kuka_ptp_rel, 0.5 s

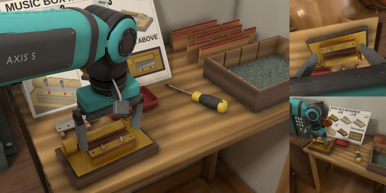R joints -7 1 105 5 72 -66, 659 107 83, 2 7 -100, -95 33 0, 110. Camera 306 -272 524, 64 52 -56, 62 -78 -2

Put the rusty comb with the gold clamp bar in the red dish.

PTP_REL {A1 0.03, A2 0.31, A3 1.32, A4 0.06, A5 -1.63, A6 -0.19}
